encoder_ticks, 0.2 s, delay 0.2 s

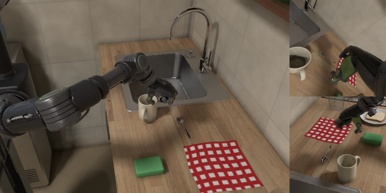R joints 127 37 61 91 91 62 -126, 582 -69 164, -2 0 -100, 100 -1 -2, 36, tips 17 13 106, 19 80 98, 6 50 71, -12 46 63, -26 44 58. Torso joints 777. Camera 356 -856 800, 16 78 -60, 98 -19 1
3497,2464,2748,3082,3079,2757,618,36,17,13,106,19,80,98,6,50,71,-12,46,63,-26,44,58,777

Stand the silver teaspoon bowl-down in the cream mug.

3349,2355,2739,2836,3093,2671,516,16,18,29,97,20,72,97,6,50,71,-12,47,64,-26,44,59,777
